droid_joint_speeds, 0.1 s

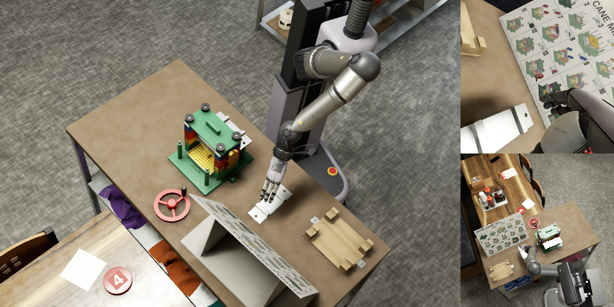R joints 136 -10 -50 134 -48 30 73, 352 -409 90, -1 -5 -100, 69 -72 2, 81, tips 13 -18 100, 18 97 101, 3 97 104, -12 97 100. Torso joints 764. Base. Camera 1062 -992 1646, -47 27 -84, 41 91 6

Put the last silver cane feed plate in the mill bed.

[-0.22, -0.04, 0.27, -0.28, 0.47, -0.70, 0.45, 0.00, 0.000, 0.000, 0.000, 0.000, 0.000, 0.000, 0.000, 0.000, 0.000, 0.000, 0.000, 0.000, 0.000, 0.000, 0.000, 0.00]
